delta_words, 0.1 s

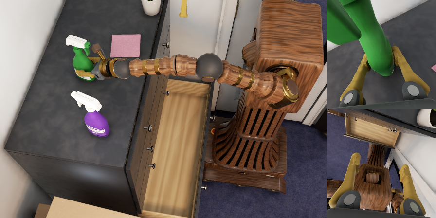R 68 986 1019, 0 100 0, 17 0 99, 100. L -319 1143 847, -79 47 40, 45 0 89, 50. Camera 2047, -1 87 50, 100 1 0

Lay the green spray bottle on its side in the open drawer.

R right 0 tipaway 0 L right 1 up 5 near 1 tipaway 0 close 6
